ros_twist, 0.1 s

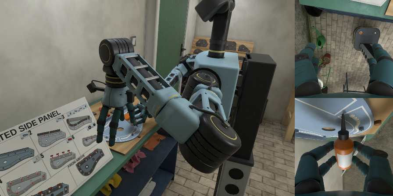R 423 -26 902, 42 79 -44, -88 47 0, 29, tips 19 -23 130, 19 23 131, -19 23 131, -19 -23 131. L 272 410 1123, 0 0 -100, 0 -100 0, 112, tips 19 66 131, 19 -66 131, -19 -66 131, -19 66 131. Base. Camera 16 884 1444, 31 -87 -38, -93 -35 5

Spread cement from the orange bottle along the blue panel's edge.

right_twist: {linear: {x: 0.022, y: -0.065, z: -0.003}, angular: {x: 0.00, y: 0.00, z: 0.00}}
right_gripper: {position: 0.014}
right_thumb: {thumb_x: 0.000, thumb_y: 0.000, thumb_z: 0.000}
right_index: {index_x: 0.000, index_y: 0.000, index_z: 0.000}
right_middle: {middle_x: 0.000, middle_y: 0.000, middle_z: 0.000}
right_ring: {ring_x: 0.000, ring_y: 0.000, ring_z: 0.000}
left_twist: {linear: {x: 0.000, y: 0.000, z: 0.000}, angular: {x: 0.00, y: 0.00, z: 0.00}}
left_gripper: {position: 0.112}
left_thumb: {thumb_x: 0.000, thumb_y: 0.000, thumb_z: 0.000}
left_index: {index_x: 0.000, index_y: 0.000, index_z: 0.000}
left_middle: {middle_x: 0.000, middle_y: 0.000, middle_z: 0.000}
left_ring: {ring_x: 0.000, ring_y: 0.000, ring_z: 0.000}
cmd_vel: {linear: {x: 0.000, y: 0.000}, angular: {z: 0.00}}
